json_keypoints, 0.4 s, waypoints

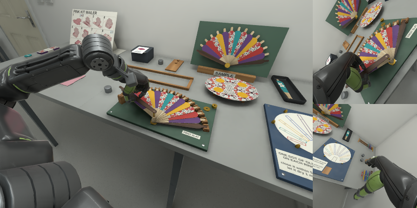R 440 -386 1163, 0 0 -100, 100 0 0, 96, tips 15 -12 123, 21 106 124, 4 106 125, -13 107 122, -28 104 102. L 382 341 937, 1 13 -99, -98 18 1, 8, tips 18 -28 107, 18 -58 109, 6 -43 69, -10 -41 62, -22 -40 56. Base. Head 35 40. Camera 90 49 1251, 63 44 -64, 58 -82 0
{"right": {"points": [439.9, -385.7, 1282.7, 381.6, -385.6, 1162.8, 497.6, -385.5, 1162.5], "thumb": [14.9, -12.0, 123.1], "index": [21.1, 105.6, 124.2], "middle": [3.9, 106.3, 125.3], "ring": [-12.5, 106.7, 121.6], "little": [-28.1, 104.4, 102.2]}, "left": {"points": [380.4, 325.8, 1055.7, 368.4, 343.8, 936.8, 395.8, 338.8, 936.6], "thumb": [17.7, -28.1, 106.5], "index": [18.1, -58.5, 108.8], "middle": [6.3, -43.4, 69.4], "ring": [-9.5, -41.0, 62.0], "little": [-21.5, -40.1, 56.1]}, "base": [0.0, 0.0, 0.000], "head": [0.616, 0.693]}

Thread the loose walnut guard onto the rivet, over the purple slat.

{"right": {"points": [439.8, -385.5, 1282.7, 381.6, -385.4, 1162.9, 497.6, -385.3, 1162.6]}, "left": {"points": [381.3, 329.1, 1043.2, 370.8, 345.0, 924.0, 395.6, 340.0, 923.9], "thumb": [17.5, -29.4, 105.5], "index": [18.9, -56.0, 106.4], "middle": [6.2, -43.4, 69.3], "ring": [-9.6, -41.2, 62.0], "little": [-21.3, -40.1, 56.1]}, "base": [0.1, 0.0, 0.000]}
